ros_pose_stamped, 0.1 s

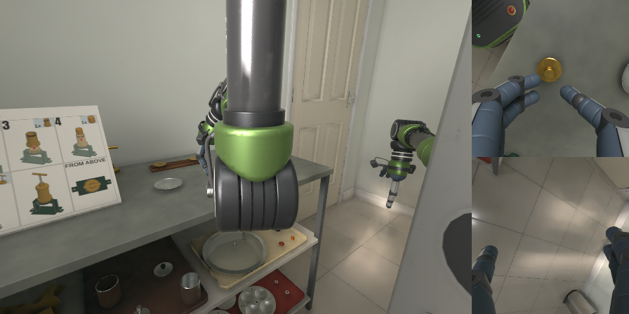R 444 -428 724, 39 -22 -89, 74 -51 45, 126, tips 0 -75 146, 12 74 147, -12 74 147. L 428 236 855, 0 -1 -100, 58 81 -1, 23, tips 0 21 145, 12 -20 147, -12 -20 147. Base. Camera -187 296 1093, 93 -19 -30, -20 -98 0
right_pose: {position: {x: 0.4444, y: -0.4276, z: 0.7240}, orientation: {x: 0.859, y: 0.457, z: 0.124, w: 0.196}}
right_gripper: {position: 0.1261}
right_thumb: {thumb_x: 0.0000, thumb_y: -0.0749, thumb_z: 0.1456}
right_index: {index_x: 0.0115, index_y: 0.0737, index_z: 0.1467}
right_middle: {middle_x: -0.0115, middle_y: 0.0737, middle_z: 0.1467}
left_pose: {position: {x: 0.4275, y: 0.2356, z: 0.8546}, orientation: {x: -0.307, y: -0.952, z: 0.003, w: 0.000}}
left_gripper: {position: 0.0235}
left_thumb: {thumb_x: 0.0000, thumb_y: 0.0206, thumb_z: 0.1452}
left_index: {index_x: 0.0115, index_y: -0.0198, index_z: 0.1470}
left_middle: {middle_x: -0.0115, middle_y: -0.0200, middle_z: 0.1470}
base: {forward: 0.0000, left: 0.0000, turn_left: 0.000}

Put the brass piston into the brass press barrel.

right_pose: {position: {x: 0.4444, y: -0.4278, z: 0.7237}, orientation: {x: 0.859, y: 0.457, z: 0.123, w: 0.196}}
right_index: {index_x: 0.0115, index_y: 0.0736, index_z: 0.1468}
right_middle: {middle_x: -0.0115, middle_y: 0.0736, middle_z: 0.1468}
left_pose: {position: {x: 0.4251, y: 0.2392, z: 0.8527}, orientation: {x: -0.304, y: -0.953, z: 0.001, w: 0.001}}
left_gripper: {position: 0.0234}
left_thumb: {thumb_x: 0.0000, thumb_y: 0.0209, thumb_z: 0.1453}
left_index: {index_x: 0.0115, index_y: -0.0197, index_z: 0.1470}
left_middle: {middle_x: -0.0115, middle_y: -0.0199, middle_z: 0.1470}
base: {forward: 0.0000, left: -0.0001, turn_left: 0.000}
